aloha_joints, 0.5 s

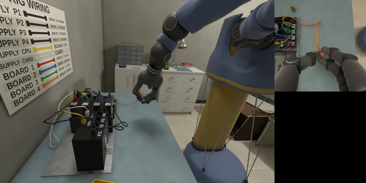R joints 117 19 109 119 32 17 42, 229 -816 942, -37 -13 -92, 4 99 -16, 0, tips 0 -9 176, 15 11 179, -15 4 175. Torso joints 685. Base. Camera 787 -901 1231, -91 9 -41, 7 100 7
[2.041, 0.332, 1.894, 2.085, 0.550, 0.302, 0.725, 0.00, 0.000, -0.009, 0.176, 0.015, 0.011, 0.179, -0.015, 0.004, 0.175, 0.685, 0.000, 0.000, 0.000]

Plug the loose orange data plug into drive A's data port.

[2.057, 0.379, 1.917, 1.856, 0.501, 0.665, 1.115, 0.00, 0.000, 0.002, 0.171, 0.015, -0.004, 0.173, -0.015, 0.001, 0.174, 0.685, 0.000, 0.000, 0.000]
